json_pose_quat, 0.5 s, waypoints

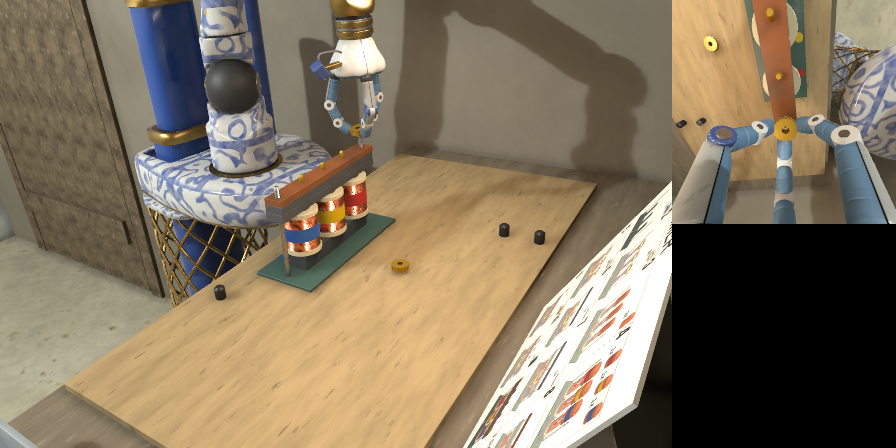R 386 28 193, 0 0 -100, -89 45 0, 19, tips 0 -19 146, 20 11 146, -9 6 144. Base. Camera 1045 -654 498, -66 60 -46, 70 71 -9
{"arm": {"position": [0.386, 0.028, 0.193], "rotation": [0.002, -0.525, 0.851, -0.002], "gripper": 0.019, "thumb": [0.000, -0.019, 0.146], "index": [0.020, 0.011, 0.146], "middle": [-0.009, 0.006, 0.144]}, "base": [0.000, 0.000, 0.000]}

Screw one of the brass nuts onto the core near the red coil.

{"arm": {"position": [0.385, 0.038, 0.199], "rotation": [0.001, -0.531, 0.847, 0.000], "gripper": 0.004, "thumb": [0.001, -0.001, 0.137], "index": [-0.002, -0.009, 0.130], "middle": [0.003, 0.002, 0.138]}}
